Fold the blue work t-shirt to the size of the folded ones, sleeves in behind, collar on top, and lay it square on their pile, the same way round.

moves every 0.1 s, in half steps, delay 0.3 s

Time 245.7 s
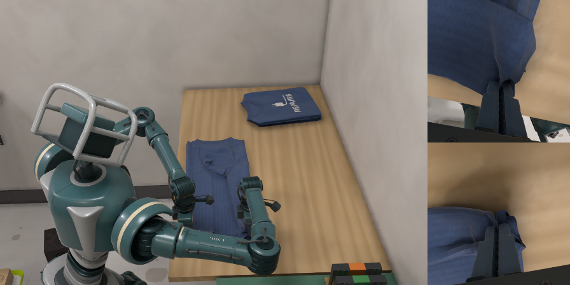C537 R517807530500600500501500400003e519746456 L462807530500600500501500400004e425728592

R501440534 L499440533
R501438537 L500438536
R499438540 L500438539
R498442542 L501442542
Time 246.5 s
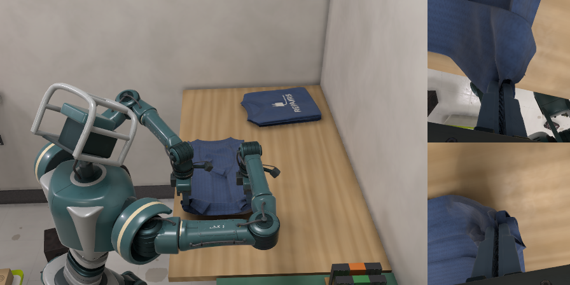C537 R517782545500600500501500400003e520738471 L462782545500600500501500400004e413716601

R501464534 L501462534
R500470529 L500470529
R500478522 L500478522
R501488513 L499488512
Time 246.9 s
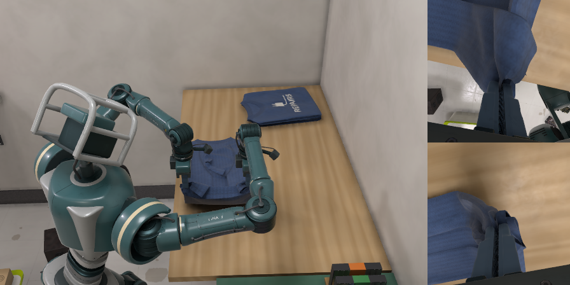C537 R517771554500600500501500400003e519733481 L462771554500600500501500400004e407712605

hold
L500500500
hold
hold
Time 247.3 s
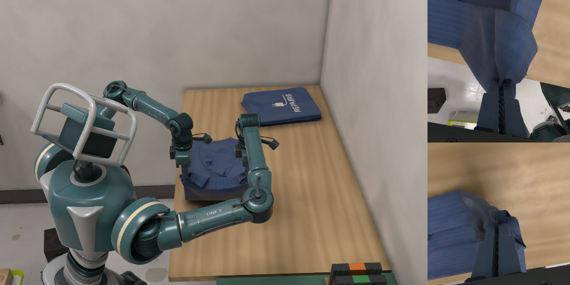C537 R517766559500600500501500400003e518731487 L462766559500600500501500400004e404711607

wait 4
B501501500
B503503500
B508508500
B514514500
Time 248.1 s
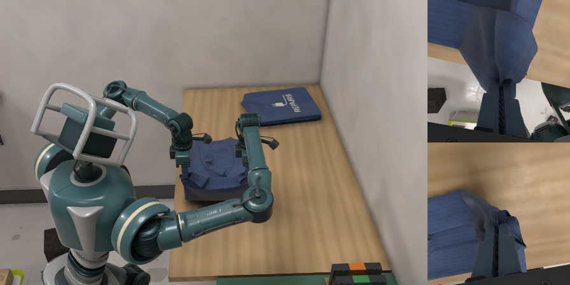C537 R517766559500600500501500400003e518731487 L462766559500600500501500400004e404711607

B519519500
B524524501
B528527501
B531531500
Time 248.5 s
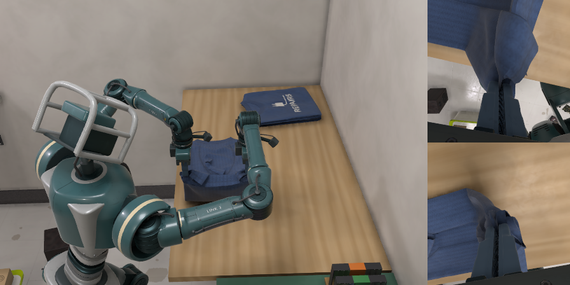C537 R517766563500600500501500400003e518731491 L462765563500600500501500400004e404711612

B533533500
B534534500
B536536501
B536536501
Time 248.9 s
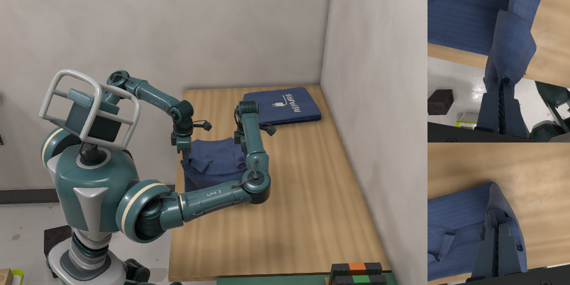C537 R517766580500600500501500400003e518731508 L462766580500600500501500400004e403711628

B534534501
B533532500
B531530500
B527527500
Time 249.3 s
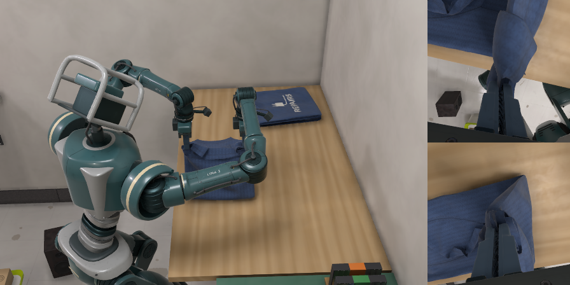C537 R516766603500600500501500400003e517731531 L461766603500600500501500400004e403711650

B522523500
B518518500
B513513500
B508507501
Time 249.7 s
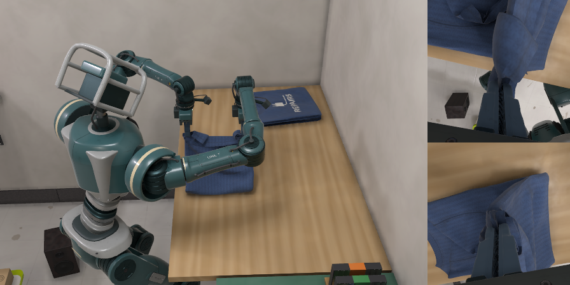C537 R516766622500600500501500400003e517731550 L461766622500600500501500400004e403711669

hold
hold
B500500500
hold
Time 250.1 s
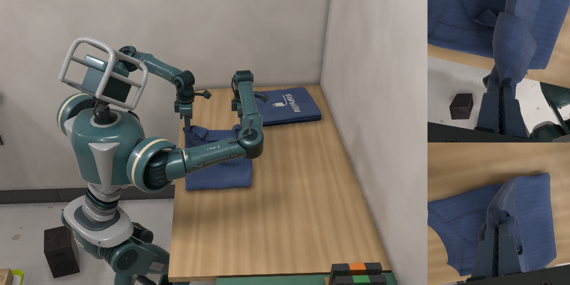C537 R516766631500600500501500400003e517731558 L461766630500600500501500400004e403711678

hold
hold
hold
hold
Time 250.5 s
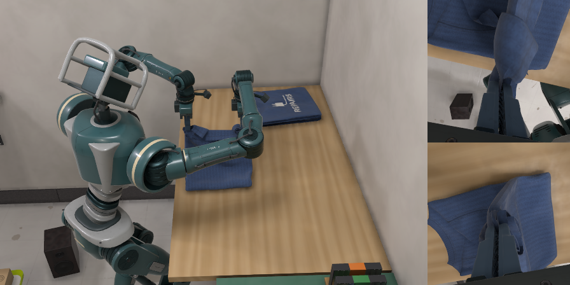C537 R516766631500600500501500400003e517731558 L461766630500600500501500400004e403711678

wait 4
R500506507 L500506507
R499514516499500497500 L500514514
R499520523499500494500 L499520523
R499524526500500493500 L498524528
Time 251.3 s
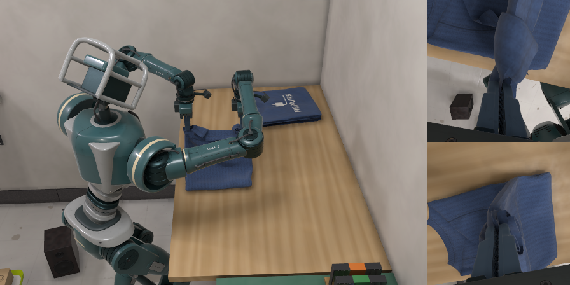C537 R516766631500600500501500400003e517731559 L461766630500600500501500400004e403711678

R499530531502500494500 L499530531
R498534535502500494500 L501536534
R499538538500500493500 L499540538
R499544540500500493500 L499542540
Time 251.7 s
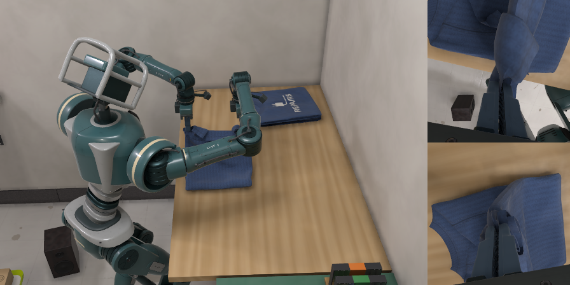C537 R516771636504600500501500400003e516732562 L461770636500600500501500400004e401713681

R499548540501500491500 L499546540
R499550540501500491500 L499550540
R499552540501500491500 L498554539
R498554539499500490500 L498554539
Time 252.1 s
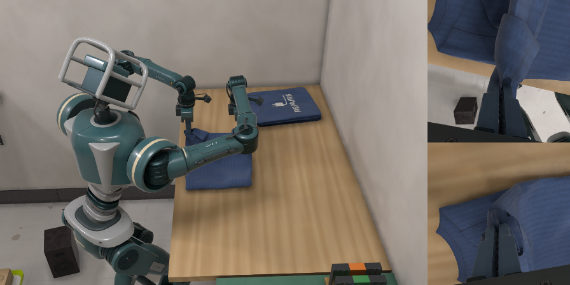C537 R516780645509600500501500400003e514735570 L461779644500600500501500400004e398719684

R497556537499500490500 L499556538500502500500
R498556535501500491500 L500556536
R500554532502500494500 L500556532
R500552529501500496500 L499554526
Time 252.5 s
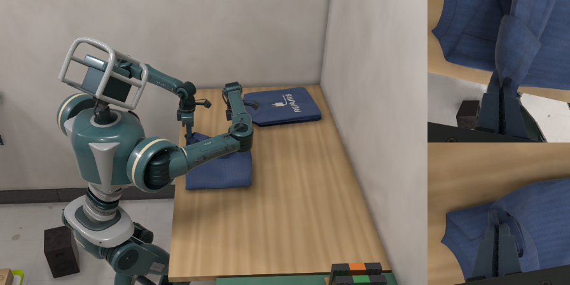C537 R515791653516599500501500400003e510739578 L460791653500600500501500400004e395725688

R499550523 L499550523
R498546521501500498500 L500546522
R500542517 L499540519
R500536514 L500534514
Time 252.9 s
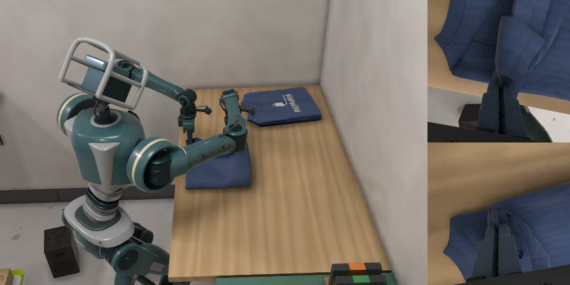C537 R515803660520598500501500400003e506745585 L460803659500600500500500400004e393732690

R498528511 L501528510
R500520507 L500522507
R499512504 L501512503
L500504500
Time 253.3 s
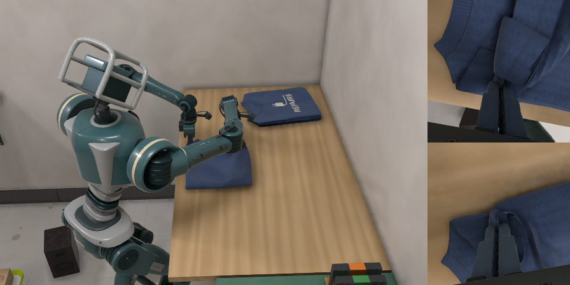C537 R515812664521598500501500400003e502749589 L460812663500600500501500400004e392737690

hold
hold
hold
R501502503500500500540 L499500504500500500540
R500502507501500498540 L500500507500500500540e497490501
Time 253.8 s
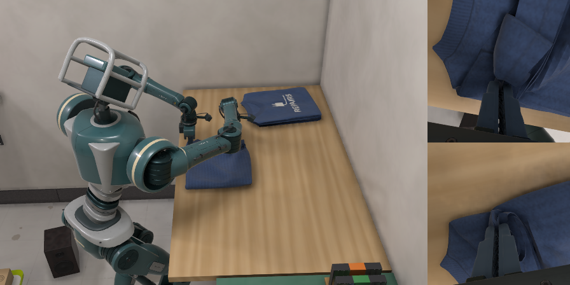C537 R515814664521598500501500400003e500751590 L460814664500600500501500400004e393739690

R501500510499500497540 L501500510500500500540e500492500
R502500508499500497532 L502498508500500500533
R501500510499500497500 L501500510
R501500513501500496500 L500498514
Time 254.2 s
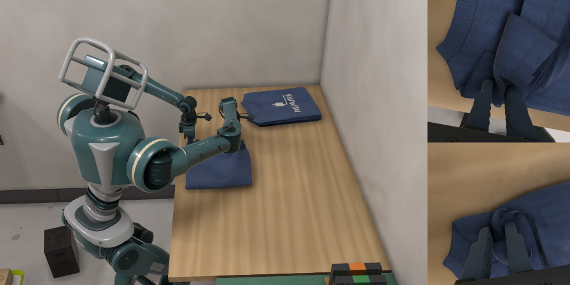C537 R515814665522598501501500400021e500751591 L460814665500600500501500400021e392738690

R502498516501500496500 L499498516
R499496519501500496500 L500496517
R500494524500500493500 L502494523
R500494529500500493500 L500494529
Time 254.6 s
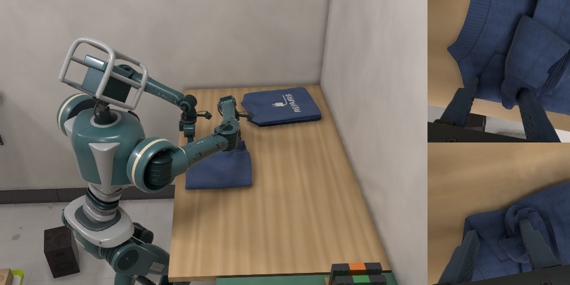C537 R515814668524597500501500400049e498750593 L460814667500600500501500400050e392737690

R500492529500500493500 L500492529
R500488524502500494500 L500486522
R501478513 L501478513
R502468501 L501468503
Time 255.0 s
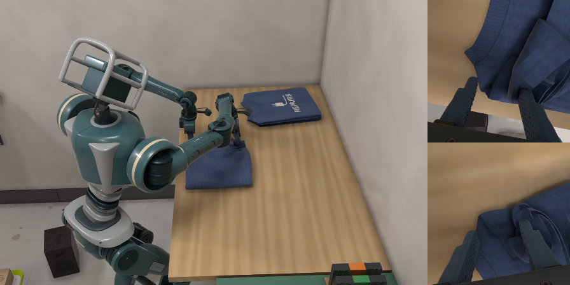C537 R515812673528596500501500400049e492750599 L460813673500600500501500400050e390737691

R501452491499500502500 L502450494
R501438484499500504500 L502436489
R505432479 L503432485
R505436475499500504500 L503436481
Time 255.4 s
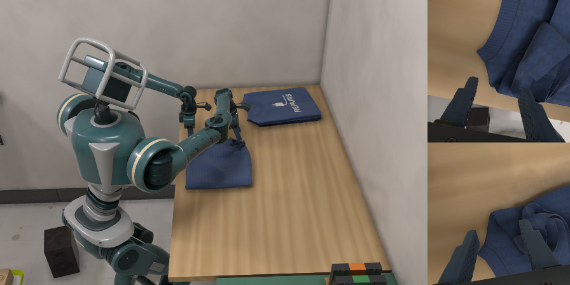C537 R515807675530595501501500400049e489748601 L460807675500600500501500400050e389735692

R506442470499500504500 L506442473
R510446463499500504500 L509446465
R514450454500500507500 L513450456
R519452447500500507500 L516454448
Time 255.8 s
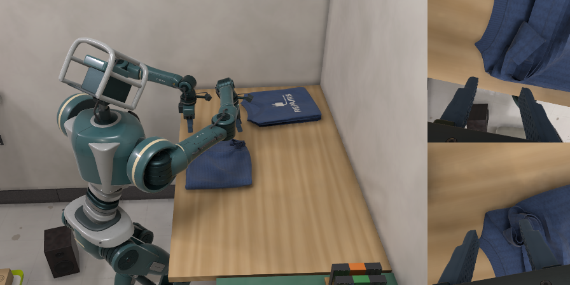C537 R516792670527596501501500400049e496740596 L461792671500600500501500400050e388728691

R522456442498500506500 L519456440
R523458438498500506500 L521456437
R522460435500500507500 L521460432e537468470
R523462434500500507500 L523464431
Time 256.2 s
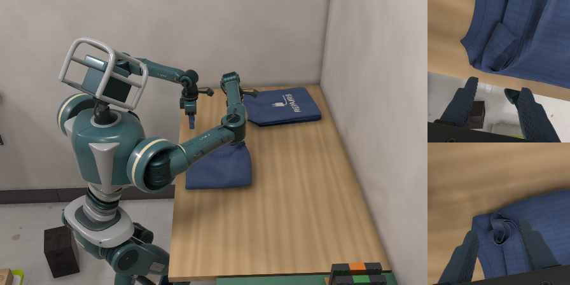C537 R519781660523597501501501400049e504735586 L464781661500600500501500400050e392723688

R524466436498500506500 L521468432
R523470438498500506500 L520470434
R523474441500500507500 L521472437
R520476446 L518476442
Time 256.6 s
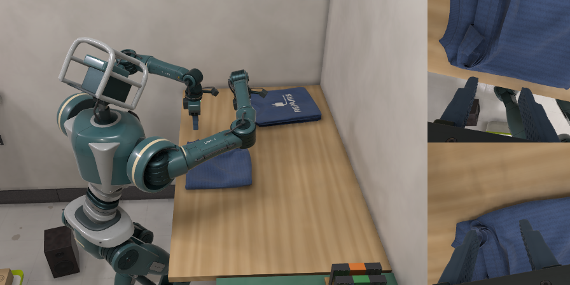C537 R524772645518598501501501400049e512732573 L469773646500600500501500400050e401716682

R512486467 L512486465
R502494489499500502500
L499500502
hold
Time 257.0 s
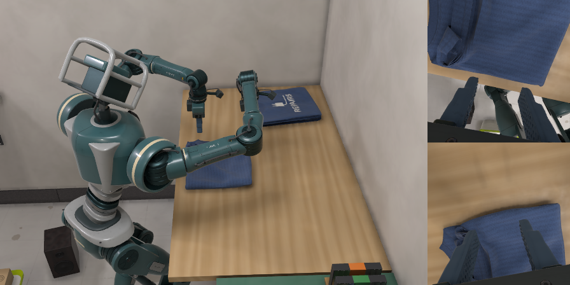C537 R529767633515599501501501400049e517730561 L473767633500600500501500400050e409713674

R501502498500500500517 L498500499500500500517
R499504497 L499504497
R497506493502500501500 L498506492
R493512486502500504500 L496512485503500499500
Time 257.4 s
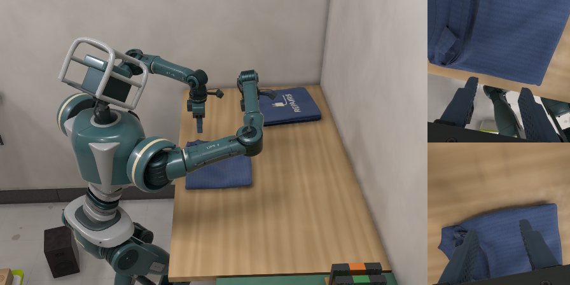C537 R529767633514599500501500400049e517730560 L473767632500600500501500400050e410712673

R488516478504500505500 L494518477506500499500
R484522470504500505500 L493524471506500499500
R483530464506500506500 L491530467504500501500
R481536461506500506500 L490536462506500502500
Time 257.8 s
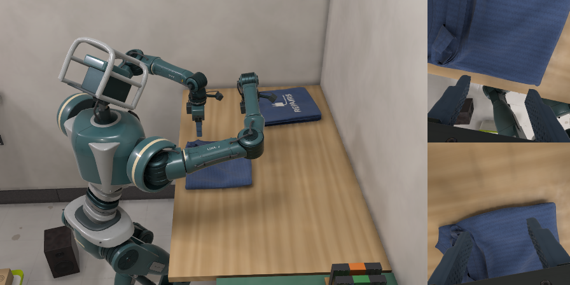C537 R528769630512599502501501400066e518731558 L472769630500600501501501400067e410713673

R479540459507500507500 L489540459507500500500
R477544458507500507500 L487546458507500500500
R477550458507500507500 L487550458507500500500
R479554459506500506500 L488556461506500499500
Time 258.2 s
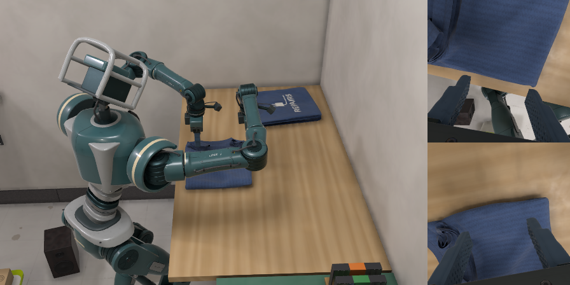C537 R524776623508599506501506400066e520735548 L470776622500600506501506400067e414713670

R481556461506500506500 L488558461506500499500
R480560465506500506500 L489560466
R484560470504500505500 L491560470504500501500
R488560475502498504500 L490560476
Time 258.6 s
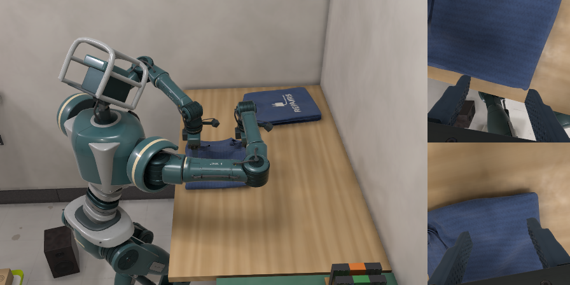C537 R519787614504599511501511401066e520741535 L468787613500599511501511401067e419716665

R490560479e494512477 L492558480
R490558483 L493556486
R492552490502502501500 L495552489
R496548492 L496548492
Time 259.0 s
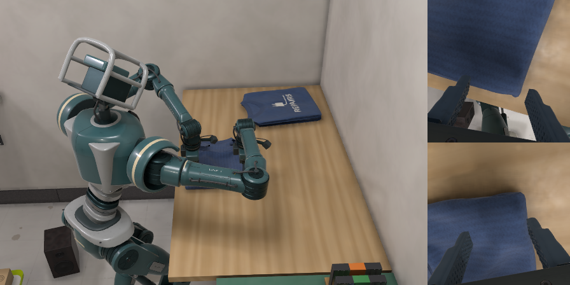C537 R516800607500599514501514401066e518746526 L466801607500599514501514401067e425722659

R497544493 L497544493
R498538496 L498538496
R497530498 L498530499
R498518499 L498520499
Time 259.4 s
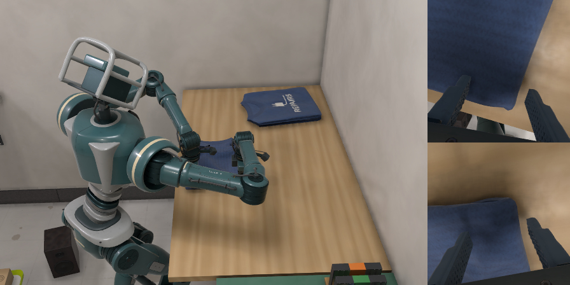C537 R515812605500599514501514401066e518749523 L464812604500599513501513401067e428728657

R498512499 L500510500
R500506500 L500504500
L500504500
L500504500502500501500
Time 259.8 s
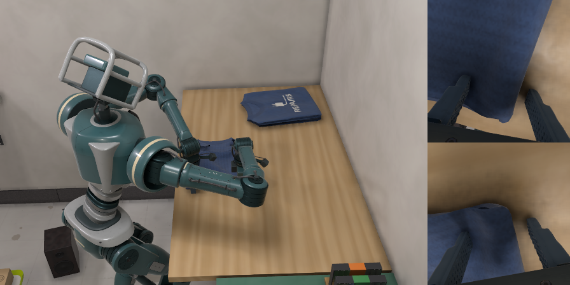C537 R514817604500599514501514401066e517751523 L464818604500599513501513401067e429732656

hold
hold
hold
R501504503500500500495 L499504504500500500495
R500504507 L500504507
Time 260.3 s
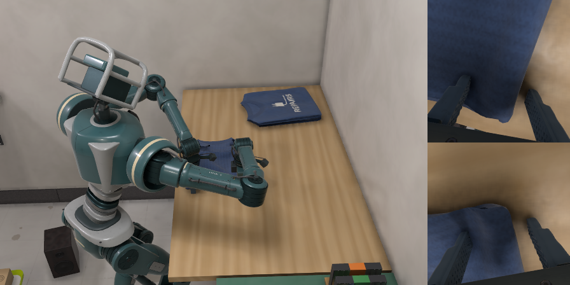C537 R514817604500599514501514401066e517751523 L464818604500599514501514401066e429732655

R499502512500498500495 L501504510502500501495
R501502513 L501502513
R501502510502500501495 L500502514502500501495
R501500510 L499502512
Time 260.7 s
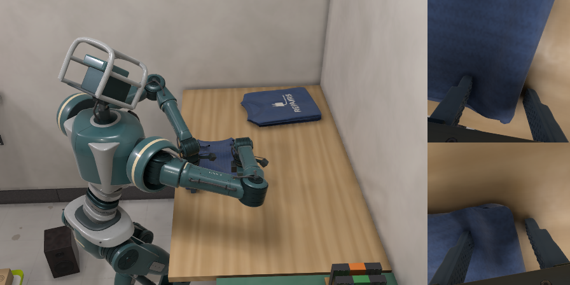C537 R514818605500599514501514401057e517752523 L464818604500599513501513401058e429732656

R501500510500500500495 L499502512501500498495
R501500510 L499500512
R502502508500500500495 L501500510500498500495
R502502508 L501502510
